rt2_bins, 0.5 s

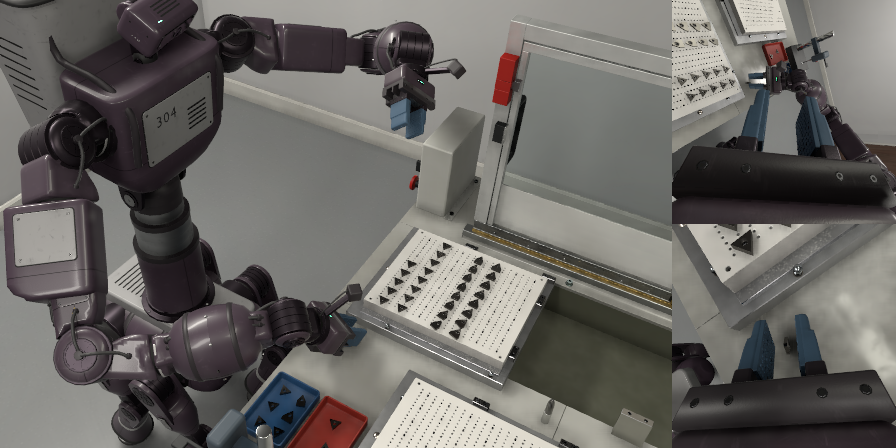R 630 -98 11, 34 70 -63, 90 -44 -1, 24. L 599 144 338, 40 -80 -44, -49 -59 64, 30. Camera 1041 -828 1022, -39 64 -66, 85 53 0

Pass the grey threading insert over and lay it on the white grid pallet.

0 128 129 127 127 128 129 254 128 128 128 128 128 128 173
